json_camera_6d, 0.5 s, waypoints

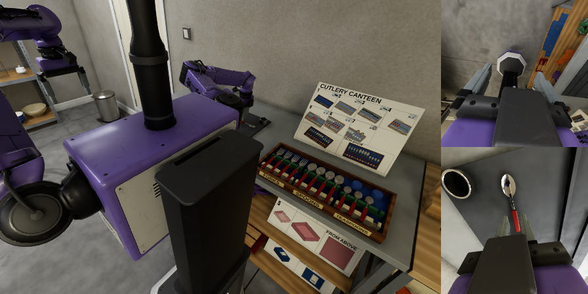R 129 -169 1193, -2 80 60, -67 43 -60, 25. L -507 -178 719, -3 80 60, 67 -43 60, 94. Base. Camera 1486, 3 -80 -60
{"right": {"position": [0.129, -0.169, 1.193], "rotation": [0.741, 0.417, -0.526, -0.671, 0.434, -0.601], "gripper": 0.025}, "left": {"position": [-0.507, -0.178, 0.719], "rotation": [-0.742, -0.419, 0.523, 0.670, -0.434, 0.602], "gripper": 0.094}, "base": [0.000, 0.000, 0.000]}

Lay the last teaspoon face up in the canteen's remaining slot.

{"right": {"position": [0.129, -0.150, 1.207], "rotation": [0.741, 0.417, -0.526, -0.671, 0.434, -0.601], "gripper": 0.025}, "left": {"position": [-0.507, -0.178, 0.719], "rotation": [-0.742, -0.419, 0.523, 0.670, -0.434, 0.602], "gripper": 0.094}, "base": [0.000, 0.000, 0.000]}
